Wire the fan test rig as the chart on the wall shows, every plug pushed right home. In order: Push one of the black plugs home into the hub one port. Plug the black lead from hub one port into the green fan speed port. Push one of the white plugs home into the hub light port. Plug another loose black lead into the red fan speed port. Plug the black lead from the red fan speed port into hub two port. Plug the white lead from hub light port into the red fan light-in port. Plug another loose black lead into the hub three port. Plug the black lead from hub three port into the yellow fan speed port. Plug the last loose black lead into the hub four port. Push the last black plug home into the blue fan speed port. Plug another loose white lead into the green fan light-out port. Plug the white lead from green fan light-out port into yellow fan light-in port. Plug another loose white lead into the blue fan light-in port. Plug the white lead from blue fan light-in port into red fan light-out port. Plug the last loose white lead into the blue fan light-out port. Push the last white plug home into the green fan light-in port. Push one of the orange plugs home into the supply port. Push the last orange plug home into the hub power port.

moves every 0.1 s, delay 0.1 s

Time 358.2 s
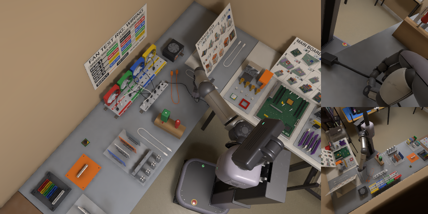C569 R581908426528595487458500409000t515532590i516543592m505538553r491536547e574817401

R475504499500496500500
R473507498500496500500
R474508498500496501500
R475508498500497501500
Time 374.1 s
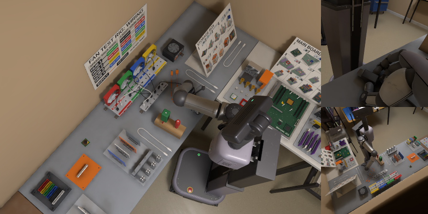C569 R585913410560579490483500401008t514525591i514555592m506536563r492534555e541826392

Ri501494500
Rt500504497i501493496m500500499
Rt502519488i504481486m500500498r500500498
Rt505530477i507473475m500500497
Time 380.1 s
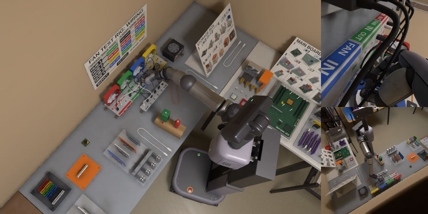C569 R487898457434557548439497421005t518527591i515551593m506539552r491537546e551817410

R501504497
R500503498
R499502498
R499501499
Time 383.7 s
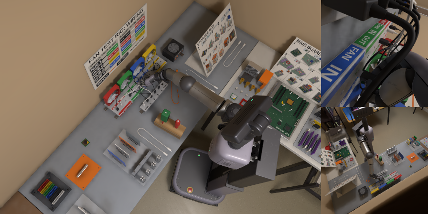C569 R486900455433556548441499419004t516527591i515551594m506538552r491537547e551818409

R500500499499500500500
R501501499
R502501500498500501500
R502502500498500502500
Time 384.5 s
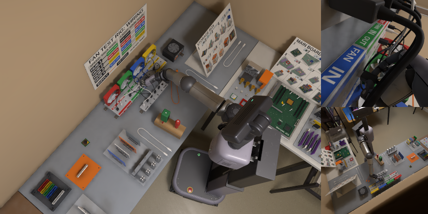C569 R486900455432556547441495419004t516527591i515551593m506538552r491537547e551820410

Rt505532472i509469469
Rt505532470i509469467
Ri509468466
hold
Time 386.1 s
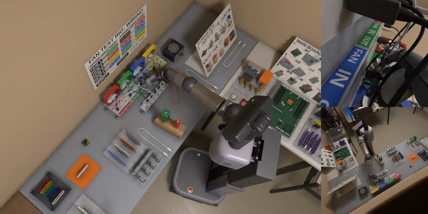C569 R486902456428555542442486420001t511534588i514557593m506538552r491537547e554826412

hold
hold
R499505500500497500500
R499505500500493499500
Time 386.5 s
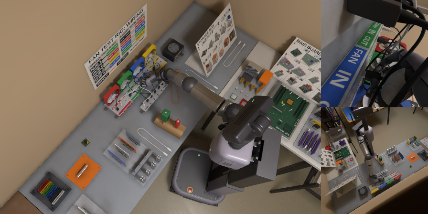C569 R486902456428555543441486420001t511534588i514557593m506538552r491537547e554826412

R499505501500490499500
R500506501500491499500
R500506500500499500500t509526477i510463466
R500505499500508500500
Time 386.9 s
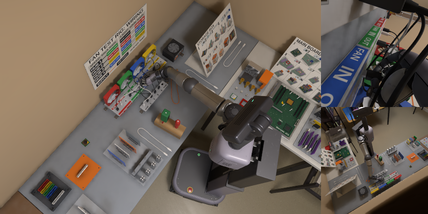C569 R486902456425555536449486415000t510535587i514558593m506538552r491537547e556830413

R500504497500515500500t510524480
R500503497500517499500
R499503497500514499500
R499504498500509499500t510525478
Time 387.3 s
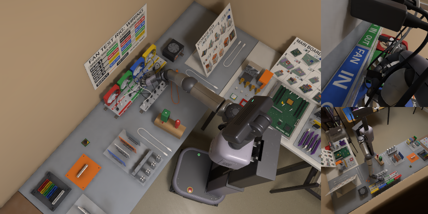C569 R487903456431555547437486424001t510534588i514558593m506538552r491537547e554825412

R499504499500499499500
R499504499500491499500
R500504499500490500500
R500504499
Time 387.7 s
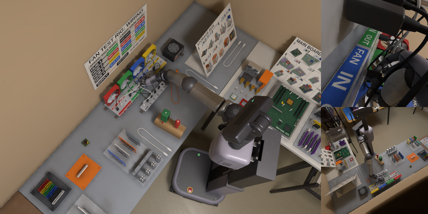C569 R487903456430556546438486423001t510534588i514558593m506538552r491537547e553824412

hold
hold
hold
R500504499500496499500
R500504499500492499500
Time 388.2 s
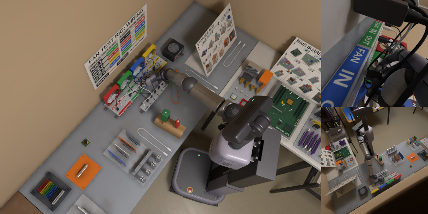C569 R486903456429555543441486421001t510534587i514558593m506538552r491537547e555826412

R501505500500490499500
R501505500500491499500
R502505499501499499500
R502505498501508499500
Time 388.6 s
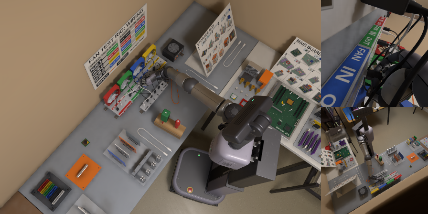C569 R486903456425555536448486416001t510535587i514559593m506538552r491537547e557831413

R501505497500514499500
R501505497500517499500
R501505498500514499500e495484498
R501505498500509499500
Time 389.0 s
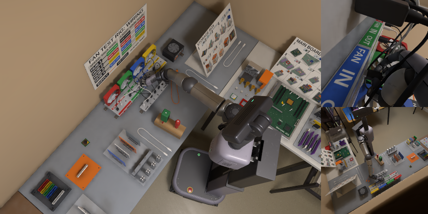C569 R487903456430555545439486422001t510535587i514559593m506538552r491537547e554826412

R501505499500499499500
R501505500500491499500
R501505500500490499500
hold
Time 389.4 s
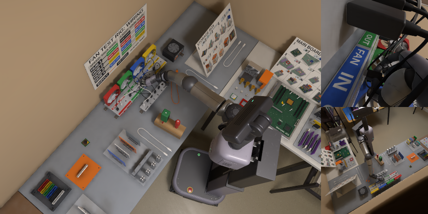C569 R487903456431555547437486424001t510535588i514559593m506538552r491537547e554824413

hold
hold
hold
R501502498t509522482i509464471m500500501r500499501
R501499498t506511493i505473485m500499504r500498503
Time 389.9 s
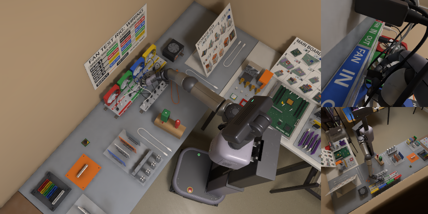C569 R487903456429555543441486421000t510535587i514559593m506538552r491537547e555826413

Rt504494501i501490496m500498507r501497506
R500499498500500499500t504488504i500498499m500500505r500499506
R499495499499499493500t504490502m500500505r500500505
R498490498497499487500t503491502i500502500m500501504r500500504
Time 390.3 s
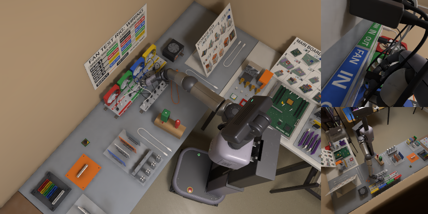C569 R487903456429556543441486421004t513528589i515554592m506536558r492534552e555825413

R497486497496498482500t500497500
R497486496495499479500t499500500r500499501
R497488498495499478500
R497490499496499480500
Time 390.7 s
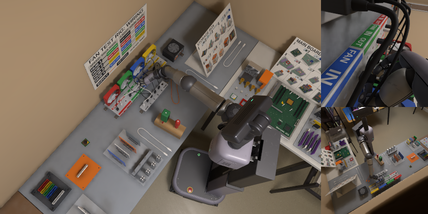C569 R486900455439570538440492420013t515522591i515556592m506537562r492534556e552820411

R498493499497499486500
hold
hold
R501498499500500499500
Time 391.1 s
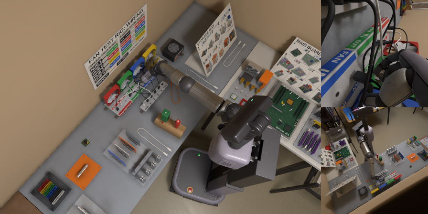C569 R486898455453581534440499420012t514522591i515556592m506537562r491534556e550819409

hold
hold
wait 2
R500499500t500504500i500496500
Rt500505500i500495500
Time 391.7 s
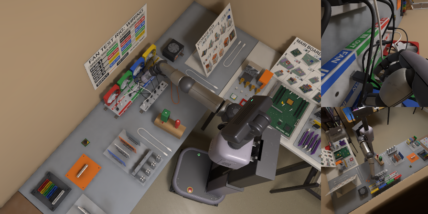C569 R486898455454582534441500420012t514522591i515556592m506537562r491534556e550819409

Ri500495500
Ri501495500
Ri501495500
Rt500501500
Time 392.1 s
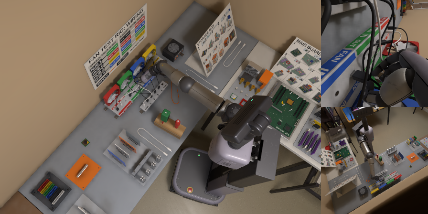C569 R485898455454582534441500420004t514527591i515551592m506537562r491534556e550819409

Rt500502500i500498500
Rt500504500
Rt500501499i500498499
Rt501504497i501494497m500500499r500500498
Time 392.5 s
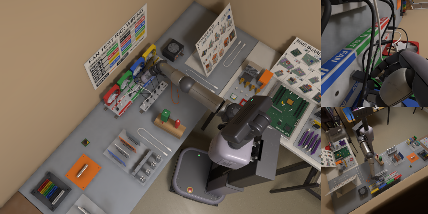C569 R486898455454582534440500420002t514528591i515548592m506537562r491534556e550819409

Rt501507496i502491495m500500497
Rt501508496i502491495r500500497
Rm500500497
R502501500i501491495m500500497r500500498
